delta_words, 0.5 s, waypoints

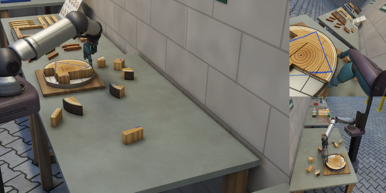R -300 786 2078, 0 100 0, -35 0 94, 92, tips 15 -8 124, 23 98 127, 6 101 125, -10 40 64, -21 39 59. Base. Camera 892, 0 44 90, 100 -1 0

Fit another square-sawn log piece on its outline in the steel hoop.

R right 0t500500500i500503499m500500500r500500502l500500500 B512543493
